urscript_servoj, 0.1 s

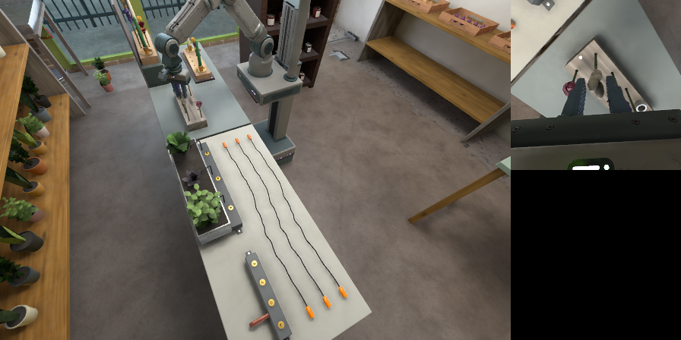R joints -14 34 11 79 -7 68 -25, 603 207 221, 0 -1 -100, 78 -62 1, 27. Torso joints 550. Base. Camera 712 1116 873, -28 -48 -83, -88 47 4
servoj([-0.2423, 0.6014, 0.1968, 1.3722, -0.1298, 1.1812, -0.4445])
rq_move(192)
set_torso([0.550])
set_base([0.000, 0.000, 0.0000])

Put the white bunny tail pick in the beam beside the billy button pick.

servoj([-0.2422, 0.5973, 0.1976, 1.3627, -0.1286, 1.1953, -0.4456])
rq_move(195)
set_base([0.000, 0.000, -0.0003])
